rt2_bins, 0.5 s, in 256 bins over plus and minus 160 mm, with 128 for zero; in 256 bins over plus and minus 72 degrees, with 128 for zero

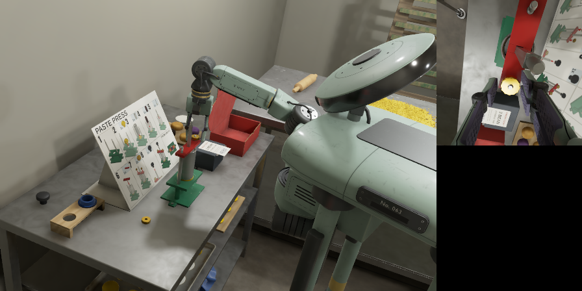R 728 -149 995, 0 0 -100, 83 56 0, 37. Base. Camera -138 836 1654, 54 -70 -46, -74 -66 13

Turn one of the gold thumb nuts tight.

0 128 128 128 128 127 214 176 128 128 128
